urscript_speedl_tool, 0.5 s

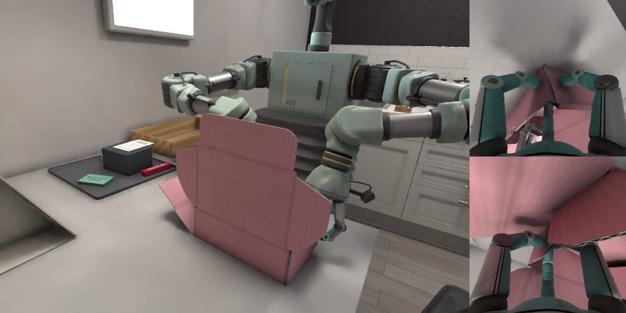R -42 344 555, -23 90 -38, 86 0 -51, 1, tips 0 -11 132, 5 4 132, -7 4 133. L 181 349 506, -27 94 -22, 45 -7 -89, 36, tips 0 27 132, 19 -11 130, -26 -13 131. Base. Camera 381, 2 34 94, 100 -5 0

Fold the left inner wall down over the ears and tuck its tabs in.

speedl(in_tool([-0.001, 0.000, -0.002, 0.00, 0.00, 0.00]), a=5) # right
rq_move(238) # right
set_thumb([0.000, -0.005, 0.002]) # right
set_index([0.011, 0.007, -0.002]) # right
set_middle([-0.011, 0.005, -0.002]) # right
speedl(in_tool([0.000, 0.001, 0.000, 0.00, 0.00, 0.00]), a=5) # left
rq_move(218) # left
set_thumb([0.000, -0.001, -0.002]) # left
set_index([0.003, -0.001, 0.002]) # left
set_middle([0.000, 0.000, 0.000]) # left
set_base([0.000, 0.000, 0.000])
